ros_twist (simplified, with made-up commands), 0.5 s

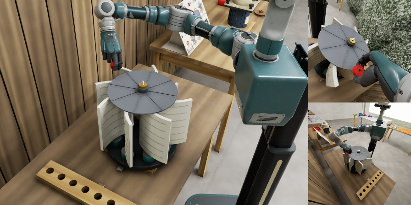R 559 -235 1069, 1 0 -100, -33 94 0, 30, tips 15 22 124, 24 67 125, 5 68 125, -10 42 56, -22 41 51. Base. Camera 416 863 1801, -2 -76 -64, -100 -1 4

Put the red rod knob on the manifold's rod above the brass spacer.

twist: {linear: {x: -0.151, y: 0.128, z: 0.077}, angular: {x: 0.00, y: -0.01, z: 0.66}}
gripper: {position: 0.016}
thumb: {thumb_x: 0.000, thumb_y: 0.000, thumb_z: 0.000}
index: {index_x: 0.000, index_y: 0.000, index_z: 0.000}
middle: {middle_x: 0.000, middle_y: 0.000, middle_z: 0.000}
ring: {ring_x: 0.000, ring_y: 0.000, ring_z: 0.000}
little: {little_x: 0.000, little_y: 0.000, little_z: 0.000}
cmd_vel: {linear: {x: 0.000, y: 0.000}, angular: {z: 0.000}}
